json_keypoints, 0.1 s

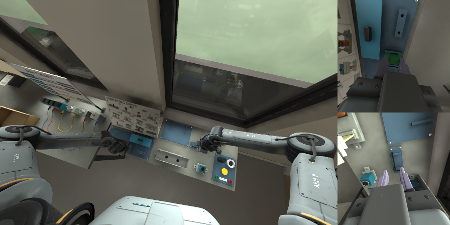R 311 -203 125, 0 0 -100, 99 -15 0, 33. L 227 318 83, 0 0 -100, -99 16 0, 31. Base. Head 8 69. Camera 215 8 967, 36 5 -93, 14 -99 0
{"right": {"points": [310.9, -202.9, 244.7, 284.8, -199.0, 124.7, 337.1, -206.9, 124.7]}, "left": {"points": [226.9, 319.0, 202.8, 202.2, 322.6, 82.7, 252.4, 314.3, 82.9]}, "base": [0.0, 0.0, 0.000], "head": [0.141, 1.201]}

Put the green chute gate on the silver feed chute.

{"right": {"points": [310.9, -203.8, 244.4, 264.9, -197.0, 124.4, 356.8, -210.8, 124.5]}, "left": {"points": [224.2, 287.1, 232.8, 215.6, 289.4, 112.7, 235.4, 286.2, 112.9]}, "base": [-0.1, 0.2, 0.000]}
